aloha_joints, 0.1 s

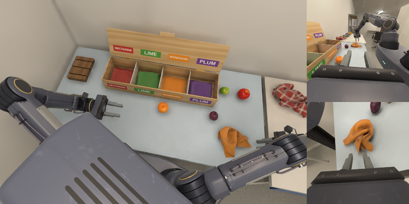R joints 52 59 -19 47 23 103 42, 344 -544 62, -9 74 -67, 94 -17 -30, 32. L joints 46 43 10 114 45 81 22, 342 170 190, 0 -100 0, -100 0 0, 40. Torso joints 566. Base. Camera 37 -58 1003, 42 8 -90, 19 -98 0
[0.796, 0.744, 0.166, 1.987, 0.779, 1.420, 0.391, 0.37, 0.905, 1.035, -0.333, 0.826, 0.406, 1.793, 0.732, 0.29, 0.566, 0.000, 0.000, 0.000]

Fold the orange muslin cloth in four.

[0.795, 0.744, 0.166, 1.987, 0.778, 1.420, 0.391, 0.37, 0.902, 1.034, -0.333, 0.833, 0.406, 1.787, 0.733, 0.20, 0.567, 0.000, 0.000, 0.000]
